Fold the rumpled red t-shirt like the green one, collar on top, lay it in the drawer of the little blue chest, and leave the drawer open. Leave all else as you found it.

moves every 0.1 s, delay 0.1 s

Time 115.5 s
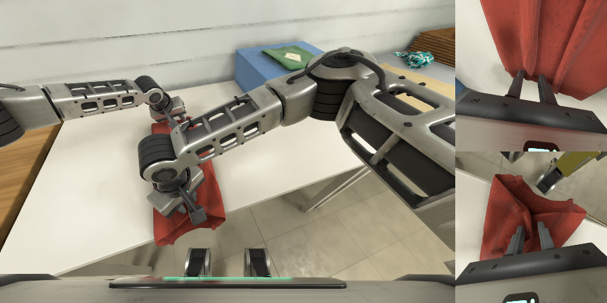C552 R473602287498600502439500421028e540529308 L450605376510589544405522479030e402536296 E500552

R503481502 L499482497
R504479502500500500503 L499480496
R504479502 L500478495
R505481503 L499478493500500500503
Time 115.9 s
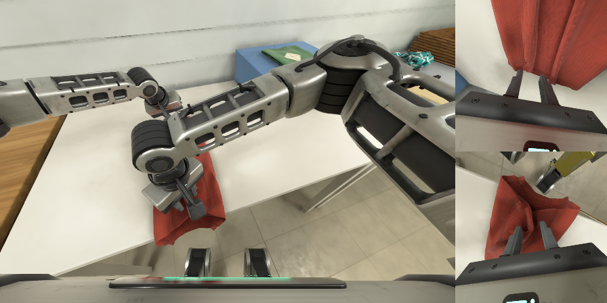C552 R474594288498600502439500421036e542526308 L449598374510589544405522479034e399533295 E500552

R512486504500499500500 L498479487498502501500
R519490506501499501500 L495481480496505502500
R526492508501499501500 L494483475495507503500e487487490
R531493509501499501503 L494486472494509503500
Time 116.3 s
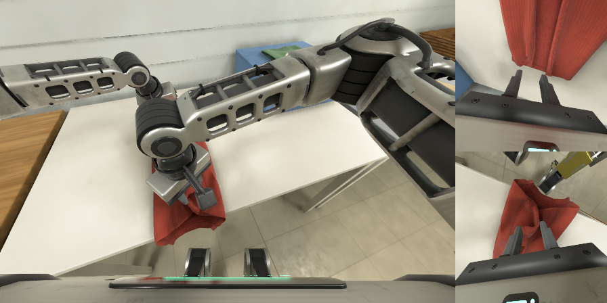C552 R479588289497600502440500420036e549522309 L448588369510590542404520482037e395529292 E500552

R535494510501499502500 L496490472495511503500
R537494511501498502500 L498494473497512503503
R539494512501498501500e545493492 L498495472498513503500
R541494512501498501500 L498496471498514503500
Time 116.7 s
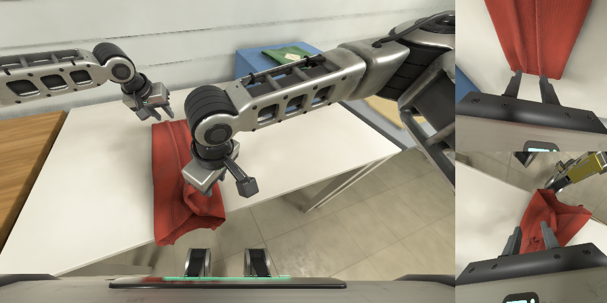C552 R494585294494600504441500419039e566521308 L446584357512593534401514496038e389526286 E500552

R542494512502498502500 L499497470498515503500e488496485
R543494512502498502503 L499496469498516504500e489493485
R542495512501498502500 L498497469498516504500
R541495512501498501500 L498497469498516504500
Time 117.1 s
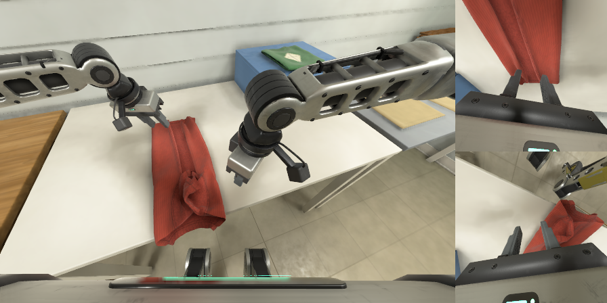C552 R512582299491599506444500417042e588518301 L445582343514595529402509518040e384524279 E500552

R539495511501498501500 L499497469498516503500
R537496510501499501500 L499497469498516503503
R533497510501499501500 L499497470498516504500
R530497509501499501500e525499473 L499497471498516504500
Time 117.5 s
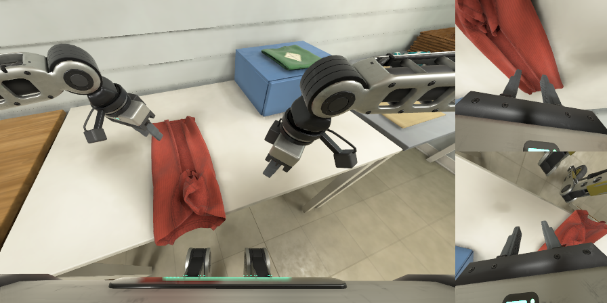C552 R529580304488599508446500416042e607520288 L445580330516596523409505541043e379523273 E500552

R525497507501499501500 L499498472498515503500
R520497506501499501500 L499498472498514503500
R511498504 L498498474498513503500
L499498477498513503500
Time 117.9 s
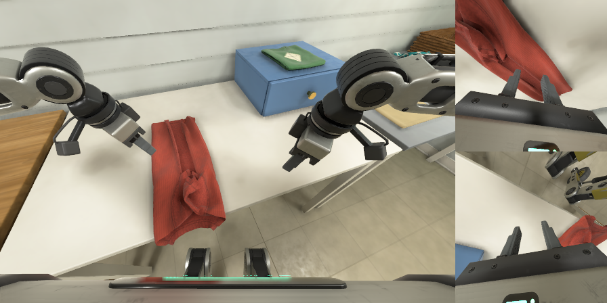C552 R540579307486599509448500415042e616520277 L444579317515597517421502561043e376524267 E500552

R500500500 L499499479498512503500
L499499481499510502500
L499498483499508502500
L499498486499507502500
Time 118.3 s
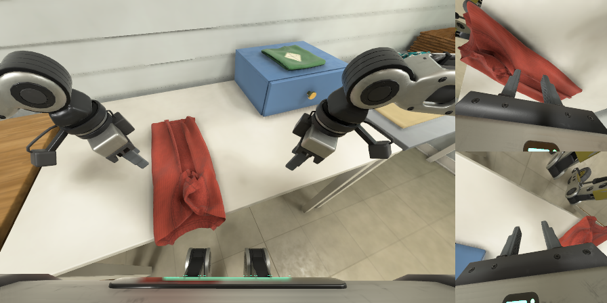C552 R541578307486599509448500415042e616520277 L444579308514598513433500574043e375524263 E500552

L500499492499504501500
hold
hold
hold
B500500504
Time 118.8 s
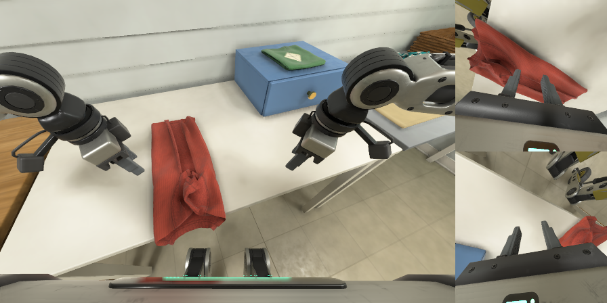C552 R541578307486599509448500415042e616520277 L443578304513599511438500578043e374524261 E500552

B500500516
B500500534
R499500500 L499501500 B500500550
B500500560
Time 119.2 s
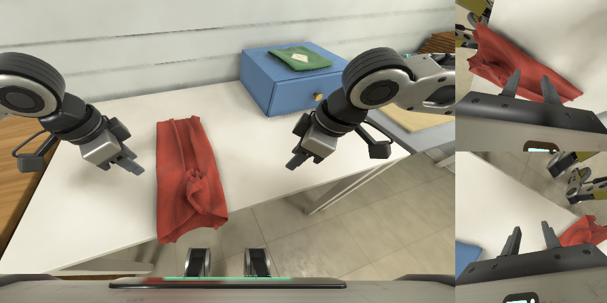C552 R541578307486599509448500415042e616520277 L443578304513599511438500578043e374524261 E500552

R499500500 L499500499 B500500565
B500500564
B500500558
B500500547
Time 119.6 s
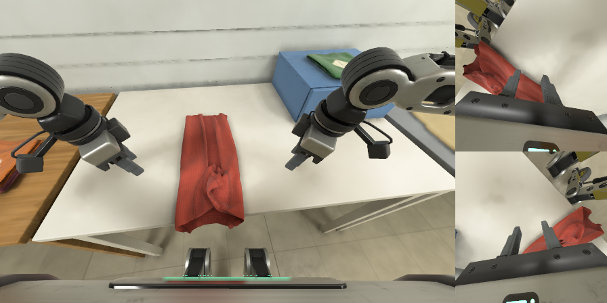C552 R541578307486599509448500415042e616520277 L443578304513599511437500578043e374524261 E500552

B500500531
L501500501 B500500514
R501500500
hold
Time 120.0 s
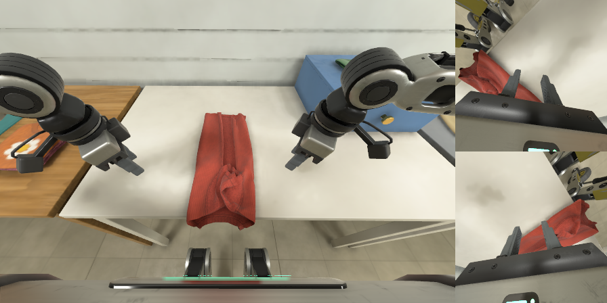C552 R541578307486599509448500415042e616520277 L443578304513599511438500578043e374524261 E500552

hold
R500500500
hold
hold
R502500499 L506501500500498500500
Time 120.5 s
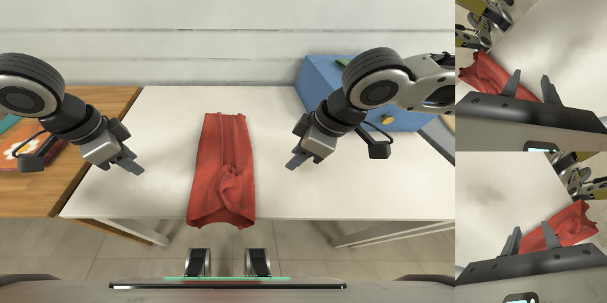C552 R541578307486599509448500415042e616520277 L443578304513599511437500578043e374524261 E500552

R505500498500499500500 L512501500500496500500
R507500498500498500500 L517501500499494500500
R508500498500498501500 L520502499499493501500
R509500497500498501500 L523503500499492501500
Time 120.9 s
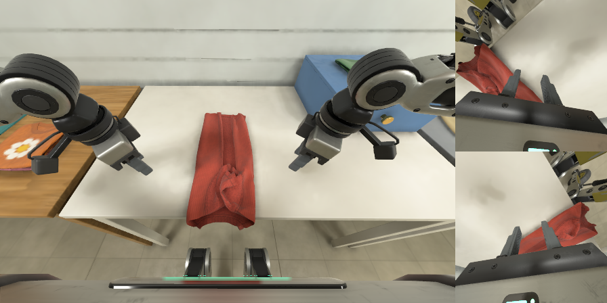C552 R543578306486599509449500414042e618521275 L449579304512599511432500573043e376523266 E500552

R510500497500498500500 L525503500499491500500
R511500497500498500500 L527503500499490500500
R512500496500497501500 L529503500499490501500
R513500496501497501500 L531502500499490501500e528494533
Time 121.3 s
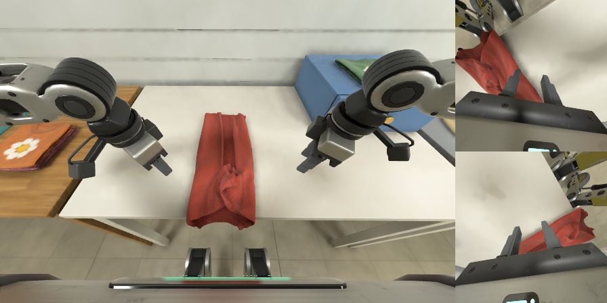C552 R548578305485598508452500412042e621522270 L460580304509599511423500563043e384523279 E500552

R513500496501497500500 L532503500498489500500
R513499496500497500500 L532503499498488500500
R514499496500497501500 L532503499499488500500
R514500497500498501500 L532503500499489500500
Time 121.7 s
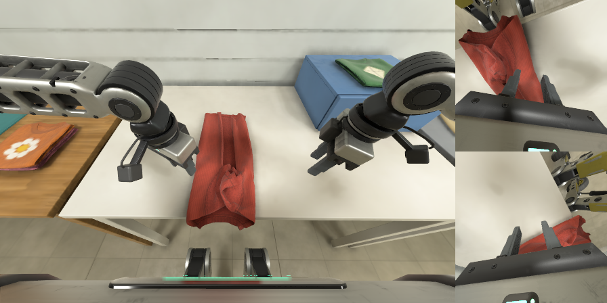C552 R554578303483598508456500410042e624523262 L474581303506599510413501549043e397521293 E500552

R513500496500498500500 L532503500499489501500
R513500496500497500500 L530503500499489501500
R512500496500497501500 L529503499499490500500e533498515
R511500497500498501500 L528503499499490500500
